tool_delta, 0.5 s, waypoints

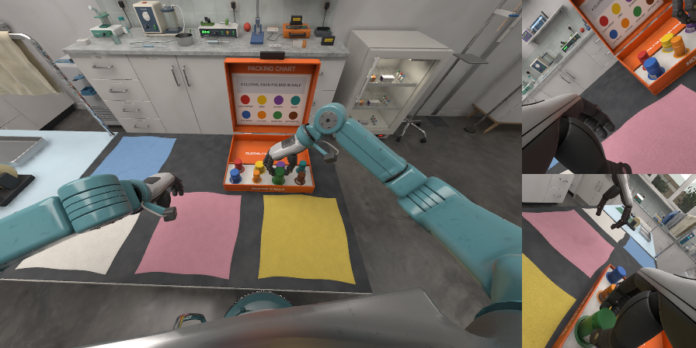R 59 440 353, -2 100 -1, -100 -2 7, 27, tips 15 24 125, 22 65 126, 4 67 125. L -233 422 231, 0 100 1, 7 1 -100, 50, tips 15 -14 124, 21 -79 125, 4 -79 125. Base. Head -8 52. Camera 525, 0 79 62, 100 0 0

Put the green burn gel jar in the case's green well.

R500500512500500500485t502515497i499490497m500497499 L500500500500500500501t500499500i499500500m500500500 B500500500
